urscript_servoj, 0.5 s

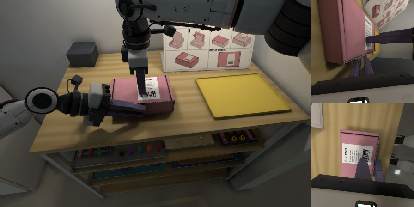R joints 103 9 -100 70 -77 86 -26, 524 -17 76, 2 0 -100, -100 6 -2, 0. L joints 52 46 -64 108 101 -42 -131, 458 -6 45, 14 -87 -47, 7 -47 88, 12. Torso joints 256. Head -8 48. Camera 148 -11 423, 66 -9 -74, -14 -99 0
servoj([1.7909, 0.1486, -1.7404, 1.2244, -1.3386, 1.5093, -0.4552]) # right
rq_move(255) # right
servoj([0.9142, 0.8090, -1.1115, 1.8885, 1.7690, -0.7299, -2.2944]) # left
rq_move(231) # left
set_torso([0.256])
set_head([-0.1386, 0.8399])

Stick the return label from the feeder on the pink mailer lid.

servoj([1.8102, 0.1778, -1.7618, 1.3331, -1.3072, 1.4874, -0.3874]) # right
rq_move(254) # right
servoj([0.9176, 0.8084, -1.1122, 1.8884, 1.7617, -0.7256, -2.2847]) # left
set_torso([0.255])
set_head([-0.1390, 0.8387])
